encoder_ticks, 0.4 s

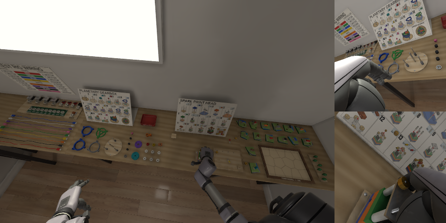R joints -27 0 93 -41 -49 62, 265 -349 51, -10 -11 -99, 74 -67 0, 52, tips 16 15 124, 24 83 126, 5 82 126, -14 82 122, -35 79 109. L joints -19 19 133 11 -76 14, 369 320 271, 0 0 -100, -100 0 0, 96, tips 15 12 123, 26 -105 124, 5 -106 125, -16 -106 122, -40 -102 103. Torso joints 762. Base. Head -28 58. Camera 221 -32 961, 47 -25 -85, -47 -88 0
1742,2046,3101,1583,1494,2753,52,16,15,124,24,83,126,5,82,126,-14,82,122,-35,79,109,1831,2268,3566,2173,1182,2202,96,15,12,123,26,-105,124,5,-106,125,-16,-106,122,-40,-102,103,762,0,0,2048,1730,2708

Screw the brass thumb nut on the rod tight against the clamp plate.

1738,2045,3100,1577,1497,2757,38,19,50,114,23,77,125,5,64,122,-14,78,122,-35,79,109,1831,2268,3566,2173,1182,2202,96,15,12,123,26,-105,124,5,-106,125,-16,-106,122,-40,-102,103,762,0,0,2048,1730,2708
